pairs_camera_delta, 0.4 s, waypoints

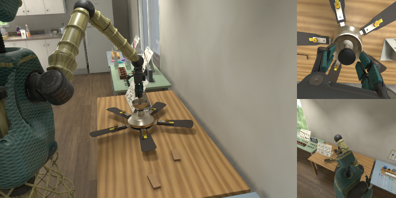R -65 -43 1800, 4 92 38, 6 -38 92, 66. Base. Camera 1708, -4 -92 -39

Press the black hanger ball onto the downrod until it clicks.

position x=-36 y=-22 z=-77 grip=+24 | base forward=+0 left=+0 turn_left=+0.0
